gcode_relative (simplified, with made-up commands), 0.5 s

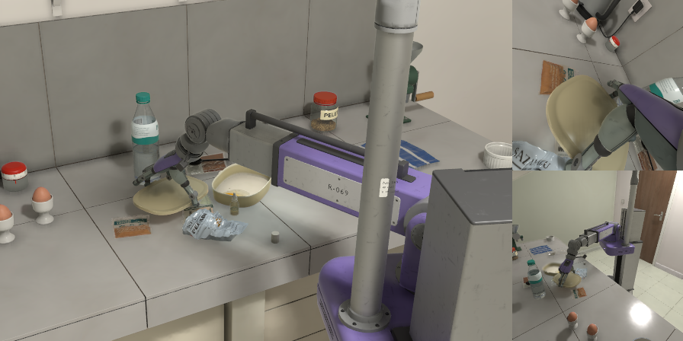R 534 480 49, 8 -13 -99, 56 82 -6, 93, tips 26 -23 117, 27 140 92, 3 126 109, -8 26 68, -18 29 64. Camera -997 510 906, 88 -13 -46, -14 -99 2

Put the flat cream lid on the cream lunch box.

G91 G1 X48.9 Y-76.6 Z10.1 A0.1 B0.1 C8.2 S93.1
